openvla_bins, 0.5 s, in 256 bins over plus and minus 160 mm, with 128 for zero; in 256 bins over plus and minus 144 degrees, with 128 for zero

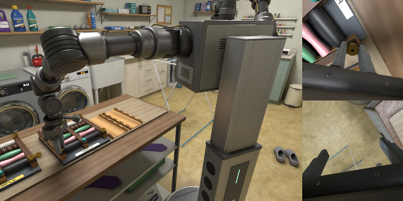R 378 -344 1122, -1 92 40, -93 13 -34, 110. L -384 202 782, -1 92 40, 4 40 -92, 25. Base. Camera 582, 1 -92 -40

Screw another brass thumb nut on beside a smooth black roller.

128 128 128 128 128 128 255 128 131 130 128 148 137 0 128 128 128
